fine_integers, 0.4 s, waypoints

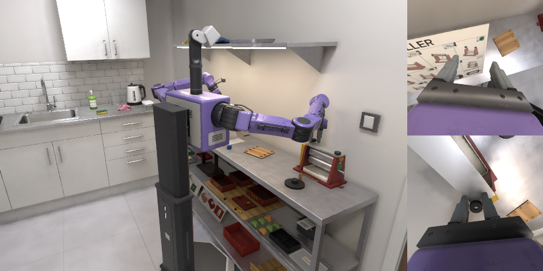R 574 -359 185, 1 0 -100, -77 64 0, 33. L 498 293 294, 48 -32 -82, -56 -83 0, 72. Base. Camera -701 -1053 691, 57 75 -33, 80 -61 -2
57448,-35933,18473,-13283,28422,-54,3291,49828,29337,29424,27109,-8350,8583,7229,0,0,0

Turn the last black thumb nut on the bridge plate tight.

59728,-33257,18444,-13293,28459,-39,3292,49844,29424,29386,27108,-8342,8584,7229,-33,0,-4
